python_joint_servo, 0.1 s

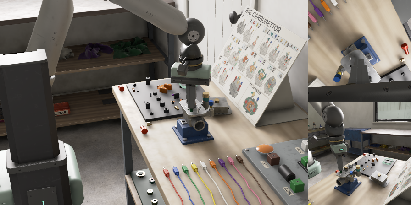R joints 81 17 -15 108 6 56 111, 12 -463 971, 0 0 -100, 49 87 0, 0. Torso joints 462. Camera -1285 -23 1649, 87 -22 -44, -26 -96 -3
arm.servo_j([1.411, 0.297, -0.264, 1.880, 0.097, 0.974, 1.940])
arm.gripper.move(0.000)
torso.move(0.462)

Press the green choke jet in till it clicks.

arm.servo_j([1.398, 0.274, -0.263, 1.874, 0.099, 1.001, 1.942])
